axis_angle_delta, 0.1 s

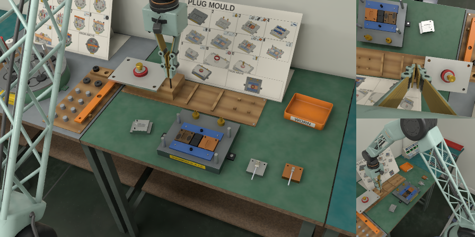R 790 63 898, -7 0 -100, -1 100 0, 3. Base. Camera -55 -458 1672, 60 36 -72, 44 -90 -9

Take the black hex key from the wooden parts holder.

position: -0.3 -0.4 2.5; rotation: -0.04 -0.04 -1.00 4.8; gripper: 0.0
base: 0.0 0.0 0.0
